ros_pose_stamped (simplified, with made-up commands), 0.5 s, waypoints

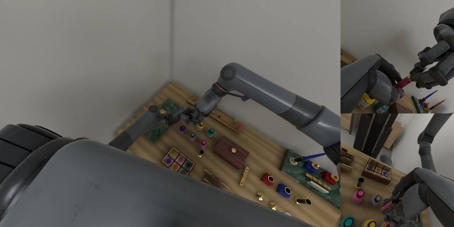R 436 -19 196, 1 0 -100, -80 60 -1, 18, tips 17 29 123, 25 64 124, 6 64 124, -13 40 66. L 440 -12 144, -18 -98 -1, -98 18 -1, 9, tips 16 -34 123, 25 -60 124, 6 -59 124, -14 -43 56. Base. Head 20 60. Camera 113 23 729, 47 17 -87, 34 -94 0
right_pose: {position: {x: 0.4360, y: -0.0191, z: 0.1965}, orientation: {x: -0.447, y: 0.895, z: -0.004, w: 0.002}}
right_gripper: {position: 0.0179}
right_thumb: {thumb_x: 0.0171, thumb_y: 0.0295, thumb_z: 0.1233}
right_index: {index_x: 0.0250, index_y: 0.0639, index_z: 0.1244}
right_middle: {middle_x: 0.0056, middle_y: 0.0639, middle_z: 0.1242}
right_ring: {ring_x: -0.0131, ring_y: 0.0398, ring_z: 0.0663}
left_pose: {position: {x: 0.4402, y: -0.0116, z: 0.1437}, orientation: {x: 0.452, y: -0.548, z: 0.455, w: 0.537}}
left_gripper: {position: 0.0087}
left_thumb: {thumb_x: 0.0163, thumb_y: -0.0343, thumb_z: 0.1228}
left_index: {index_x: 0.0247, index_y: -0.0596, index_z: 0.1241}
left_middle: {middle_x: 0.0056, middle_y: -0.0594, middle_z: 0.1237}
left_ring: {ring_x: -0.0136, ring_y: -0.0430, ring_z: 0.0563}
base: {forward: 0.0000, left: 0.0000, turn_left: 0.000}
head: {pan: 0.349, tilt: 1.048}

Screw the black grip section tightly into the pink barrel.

right_pose: {position: {x: 0.4355, y: -0.0194, z: 0.1963}, orientation: {x: -0.444, y: 0.896, z: -0.004, w: 0.002}}
right_gripper: {position: 0.0096}
right_thumb: {thumb_x: 0.0171, thumb_y: 0.0335, thumb_z: 0.1233}
right_index: {index_x: 0.0250, index_y: 0.0599, index_z: 0.1244}
right_middle: {middle_x: 0.0056, middle_y: 0.0599, middle_z: 0.1242}
right_ring: {ring_x: -0.0132, ring_y: 0.0401, ring_z: 0.0660}
left_pose: {position: {x: 0.4402, y: -0.0119, z: 0.1438}, orientation: {x: 0.452, y: -0.548, z: 0.455, w: 0.537}}
left_gripper: {position: 0.0000}
left_thumb: {thumb_x: 0.0192, thumb_y: -0.0531, thumb_z: 0.1160}
left_index: {index_x: 0.0236, index_y: -0.0481, index_z: 0.1200}
left_middle: {middle_x: 0.0056, middle_y: -0.0519, middle_z: 0.1205}
left_ring: {ring_x: -0.0135, ring_y: -0.0431, ring_z: 0.0563}
head: {pan: 0.347, tilt: 1.046}
